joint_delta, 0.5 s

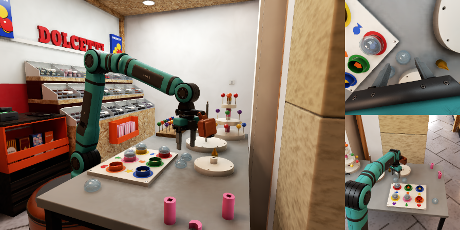R joints -10 10 100 0 70 23, 729 121 844, 0 -1 -100, 21 98 -1, 64. Camera 1222 -545 1101, -64 75 -15, 76 65 1

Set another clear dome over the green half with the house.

R499505508503484495500
